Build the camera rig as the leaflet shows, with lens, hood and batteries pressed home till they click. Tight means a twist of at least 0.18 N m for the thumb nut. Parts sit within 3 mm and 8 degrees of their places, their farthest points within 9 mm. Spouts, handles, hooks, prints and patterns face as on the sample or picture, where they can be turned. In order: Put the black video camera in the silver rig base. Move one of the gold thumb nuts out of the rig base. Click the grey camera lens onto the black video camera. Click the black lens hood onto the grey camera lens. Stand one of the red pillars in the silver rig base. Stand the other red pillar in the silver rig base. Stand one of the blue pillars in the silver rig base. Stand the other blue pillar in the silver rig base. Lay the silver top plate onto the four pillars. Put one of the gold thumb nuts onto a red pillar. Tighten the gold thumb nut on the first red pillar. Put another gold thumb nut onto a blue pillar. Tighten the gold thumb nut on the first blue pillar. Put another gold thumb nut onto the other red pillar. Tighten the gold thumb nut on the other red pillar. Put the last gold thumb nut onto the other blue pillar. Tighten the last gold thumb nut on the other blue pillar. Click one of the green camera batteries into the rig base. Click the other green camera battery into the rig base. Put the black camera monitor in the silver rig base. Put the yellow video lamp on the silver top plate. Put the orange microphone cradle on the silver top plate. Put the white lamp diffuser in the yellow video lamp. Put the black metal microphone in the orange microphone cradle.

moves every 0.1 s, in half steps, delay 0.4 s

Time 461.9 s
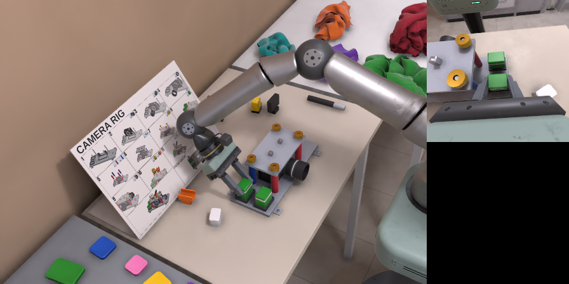C543 R496757476558573463447499415040e543676505

hold
R500530500
hold
R500526500
R500516500
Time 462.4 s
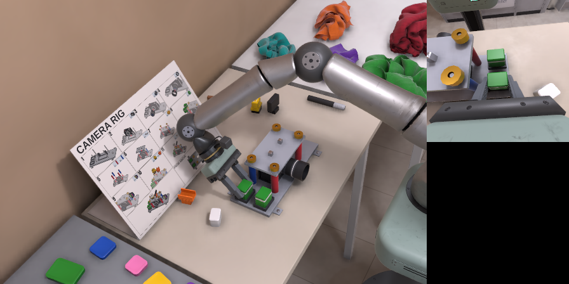C543 R496759476558573463446500416040e542677505

R500508500
R500500500
R500494500
R500492500
hold
hold
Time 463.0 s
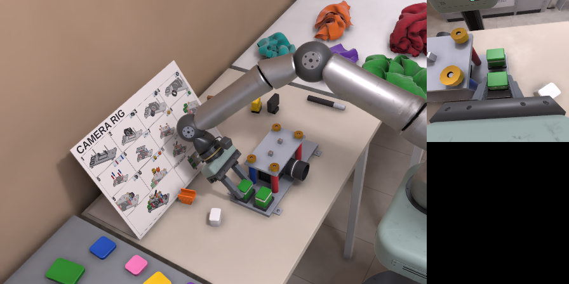C543 R496759476558573463446500416040e543676505

R500496500
R500498500
hold
R500500500498500499510
R500500500498500499508
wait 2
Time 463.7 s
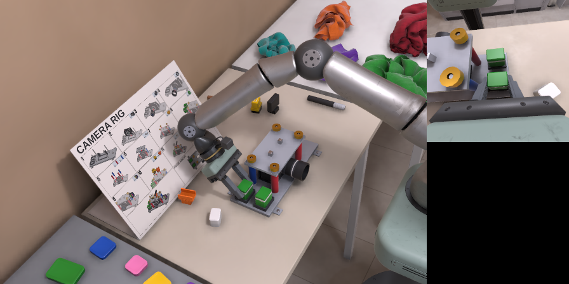C543 R496759476557574464446500416040e543675505

hold
hold
R488486507
R477470516
R468456535
R468450556e492514498
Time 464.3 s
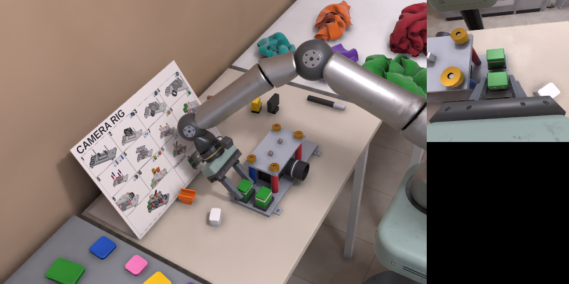C543 R496759476557574463446500416048e543676505

R487464577502502501500e504512516
R513484591504506501486e521502531
R527496590514524502500e541478540
R530498579526544505500
R531498575529552508500
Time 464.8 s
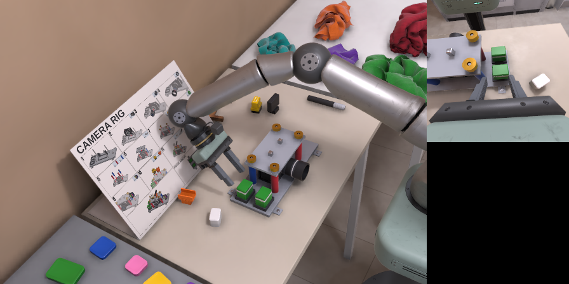C543 R489749486557574463446499416048e542678505

R533500575529554508500
R533500575529554506500
R533498575531554506500
R533498577531552506500
R536496580529552506500e555452503
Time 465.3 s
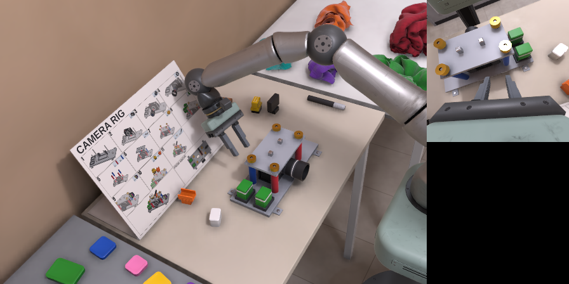C543 R496748509540583462421510440034e557665515

R539496585528554505500e553458502
R544498591528554505500e546462498
R543496593528554505500
R545496595528556505500
R547496596528556505500
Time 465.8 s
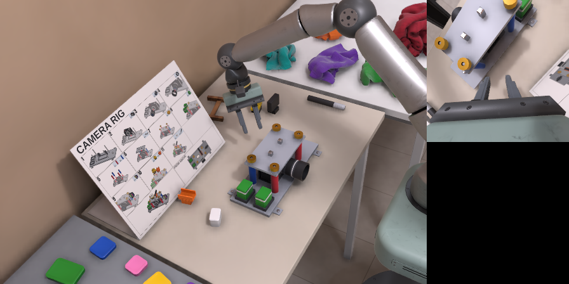C543 R505748531517595473402515491034e572651517

R543496593526550505500
R534498588518534503500
R523506575510518501500e508518523
R511516544e504520522
R502522515
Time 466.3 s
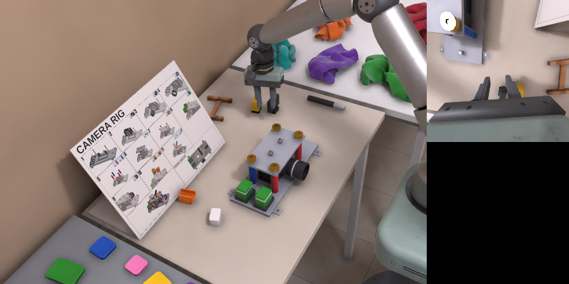C543 R518747557502600493411505545034e581643515

R499516502
R500508500500500500500
hold
R500500500
hold
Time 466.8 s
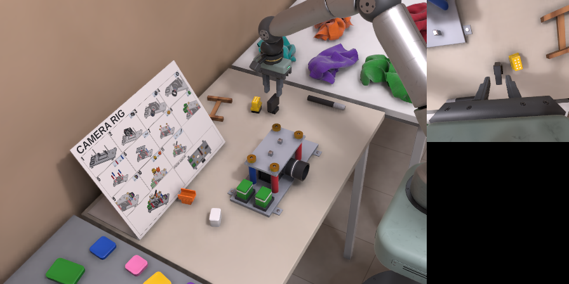C543 R521750571500600500417501556034e581647519

hold
hold
R500512500
R500526500
R500540500
R501542498
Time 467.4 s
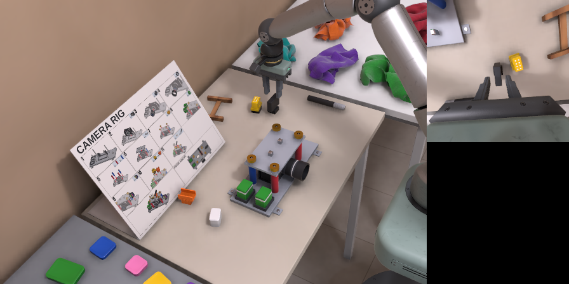C543 R522750571500600500417500556034e581647519

R499532498
R498520499
R500512500
R499508502
hold
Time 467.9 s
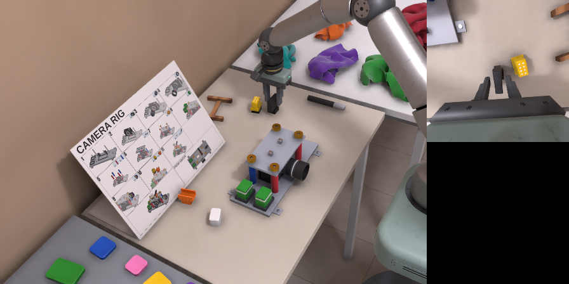C543 R522759570500600500417501556034e579651521

R500500500
R500498500500498500475
R500500500
hold
hold
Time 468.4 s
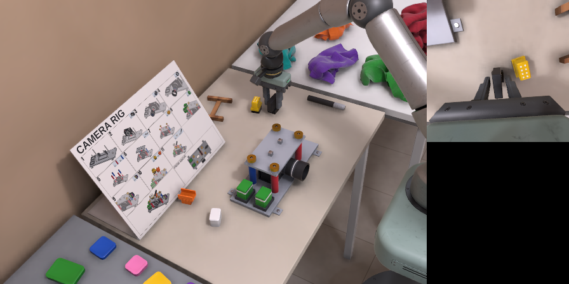C543 R521761571500600500417500556034e578652522

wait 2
R501482498
R502466494500496500500
R504468485502470501500
R507482473500440500500
R512490464498422499500e533482501
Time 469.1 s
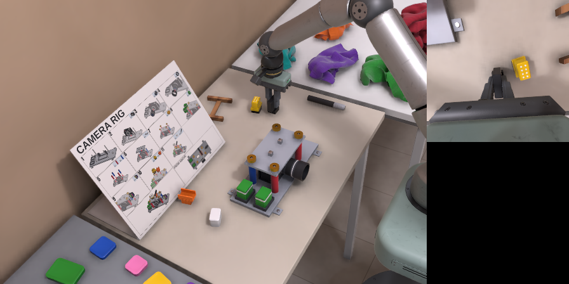C543 R522760570500600500417501556016e579651521

R513492458498414499500e537482502
R514492456500412500500e535482499
R512492456500410500500
R512492456500410500500
R512494456498410499500
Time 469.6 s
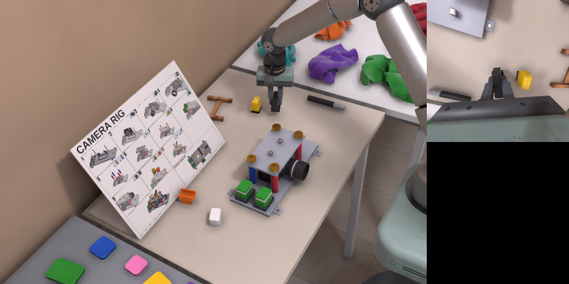C543 R524754563500600500400500502016e586645520

R514494456498410499500
R514492456500410500500e534492503
R512492456500410500500
R512494458498410499500
R512494456498410499500
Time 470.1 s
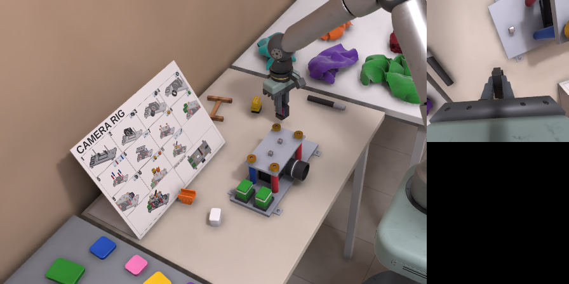C543 R528753550500600500434500425016e594641519

R514494456500408500500
R514492456500410500500e532500505
R512492458500412500500e533504509
R512494462500416500500
R509496465498424499500
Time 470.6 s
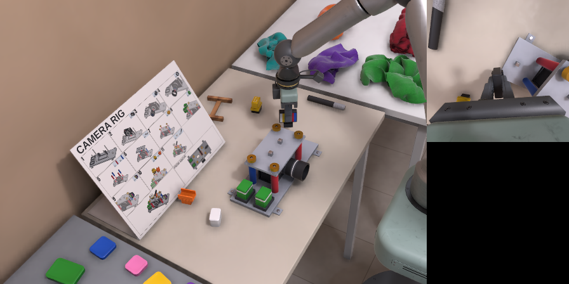C543 R532751538500600500515500401016e603639519

R507500473498440499500
R505506483500456500500
R503514488500476500500
R502518492
R501514496
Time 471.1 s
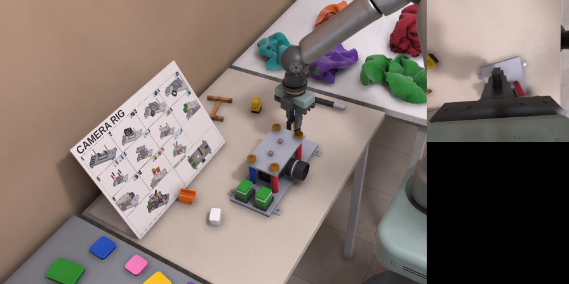C543 R535749528500600500578500438016e609640521

hold
hold
hold
hold
R500508500
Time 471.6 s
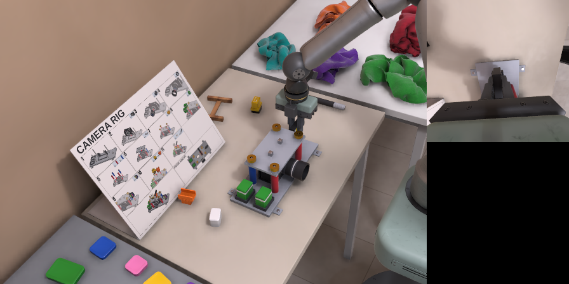C543 R535753526500600500584500446016e609642523

R499514502
R499516502
R500514500
R501518498
R500522500
R500524500e494514513
R500524500
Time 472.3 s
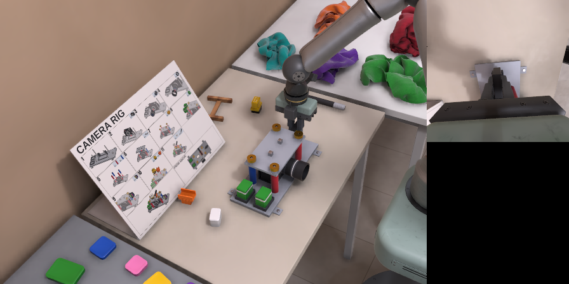C543 R535755527500600500584500446016e608643524

R502528501
R502534501
R502532501
hold
hold
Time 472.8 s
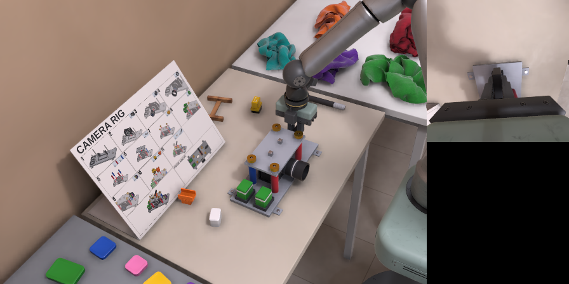C543 R535759526500600500584500446017e606645525

hold
R502512501
R502502501
R502500501
R500500500500500500510
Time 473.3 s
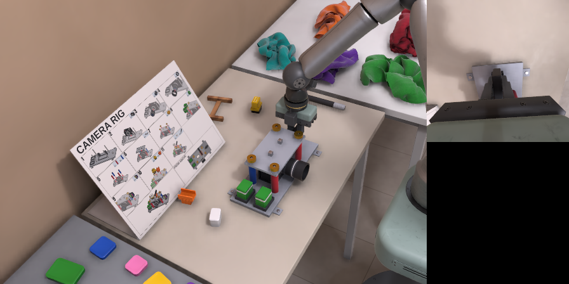C543 R535760526500600500584500446016e606645526

R500500500500500500509
hold
hold
hold
hold
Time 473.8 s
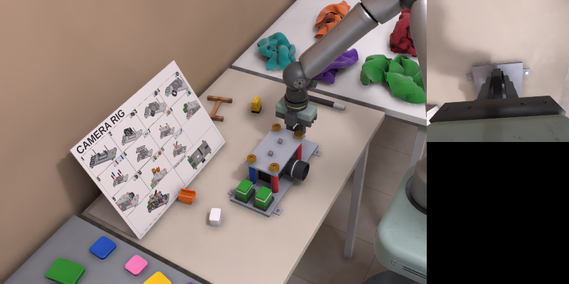C543 R535760526500600500584500446025e606645525

R499482502
R499460502500502500500
R499440502500512500500
R495432511500524500500e518472474
R480456536500538500500e498492493
R464488563500552500535e474514512
R457504573498556499500
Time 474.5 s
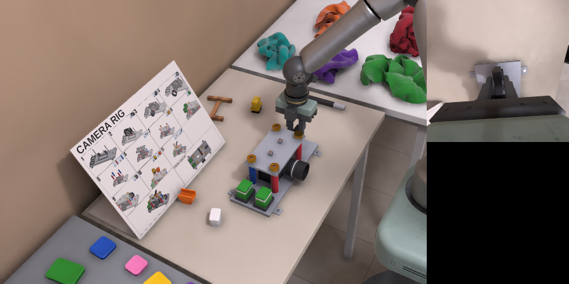C543 R535752527500600500582500443025e609641522

R459506576500556500500
R458506578500558500500
R456506577500558500500
R459506576502556501500
R459506576502556501500e455542521
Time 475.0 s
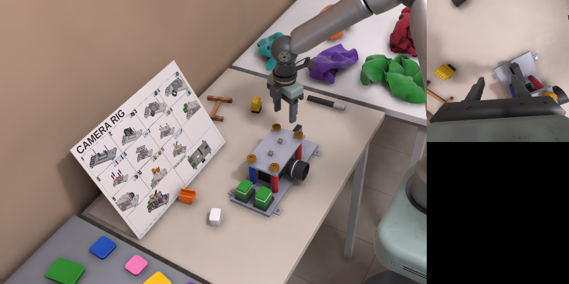C543 R526747543500600500547500412060e603644524

R459506576500558500500e455548521
R459506574500556500500e450548515
R464504555502548501500e456536509
R472504536502538501500e465526505
R485512519502522501500e478520504
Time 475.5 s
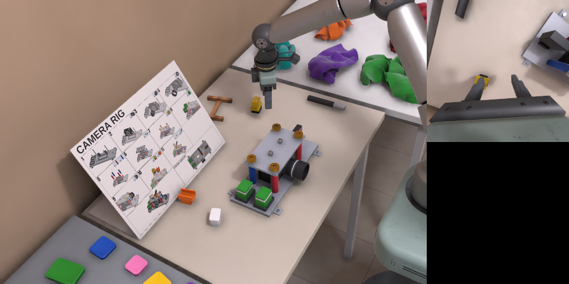C543 R514748564500600499493499400060e590655529

R495522505
R500516500500500500500
hold
hold
hold
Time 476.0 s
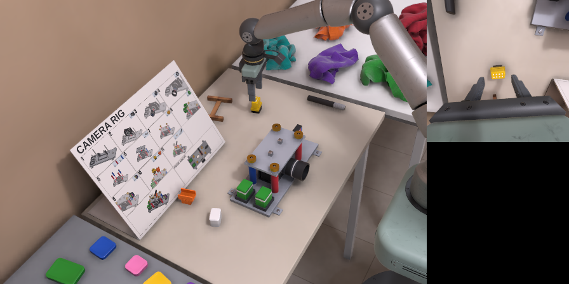C543 R508751573500600500465500406060e582662531

hold
R500510500500498500500
R500522500500496500500
R500534500
R500536500
R500526500
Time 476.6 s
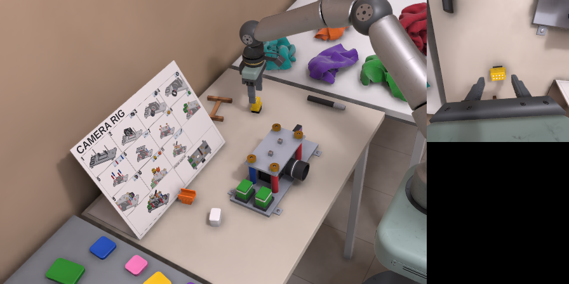C543 R508753573500600500465500406060e582663531

R500514500
R500508500
R500508500
hold
hold
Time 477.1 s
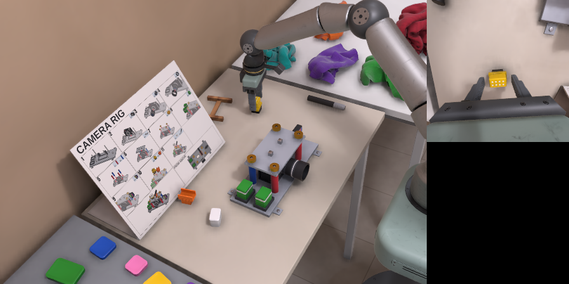C543 R507760573500600500467500406060e581666532

R500500500500500500467
hold
hold
hold
hold
hold
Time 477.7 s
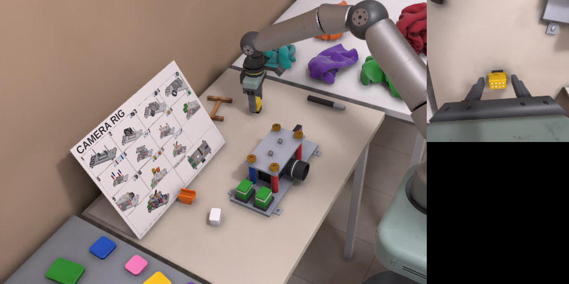C543 R507761573500600500467500406045e580667533

R500482500
R500462494
R500442471
R501434444
R499430429e522436466
R498434423e520440464
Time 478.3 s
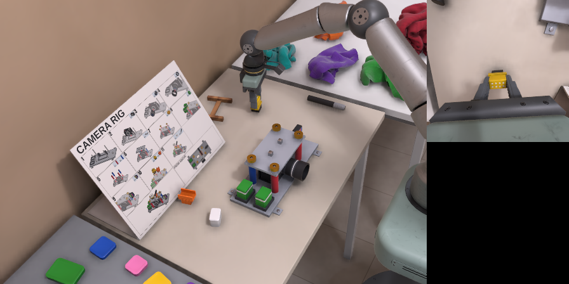C543 R507757572500600500467500406035e581665532

R500440417e518440457
R501446411e516442455
R504458410500504500500e515446454
R505470404498510499500e513452452
R507482398498512499500e509456451
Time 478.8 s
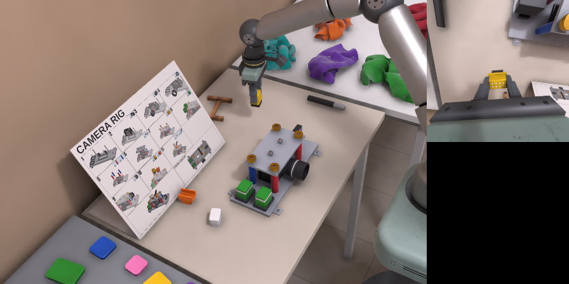C543 R508739553500600500467500406035e586647522

R507490398500512500500e505460450
R511492399500512500500
R511490397498514499500
R513488400498514499500
R512486404500512500500
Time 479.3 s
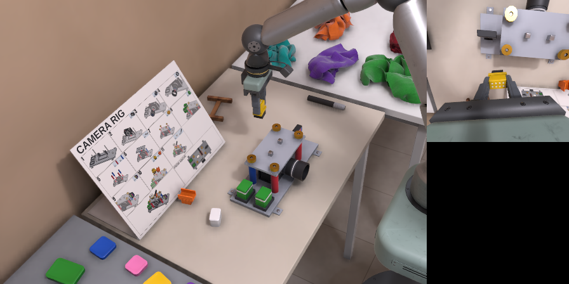C543 R510732526500600501459500409035e589634508

R511488416500510500500
R510496432498510499500
R507508460
R503516482
R499514496
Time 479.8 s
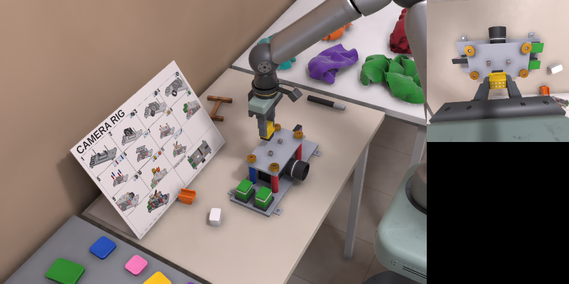C543 R513729499500600501448500414035e591624492

hold
hold
hold
hold
R500506500
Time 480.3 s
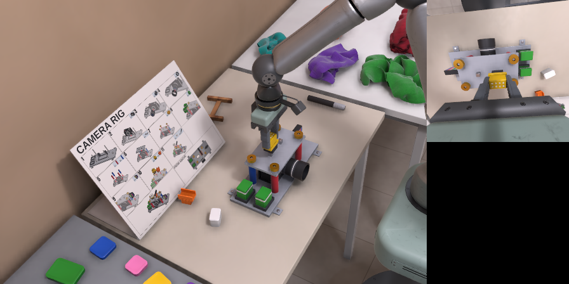C543 R514731494500600500446500416035e591624491

R500514500
R500516500
R500516500e494508513
R500518500
R502520501
R500522500
R500526500
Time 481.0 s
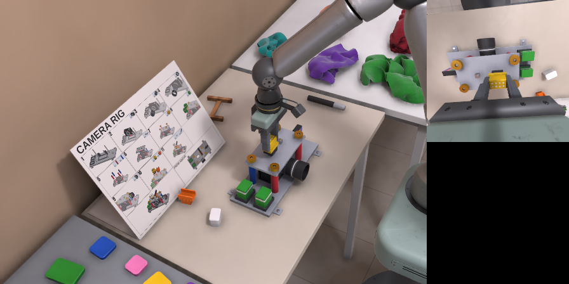C543 R514734494500600500446500416035e589625493

R500526500
R500532500
R500534500
hold
hold
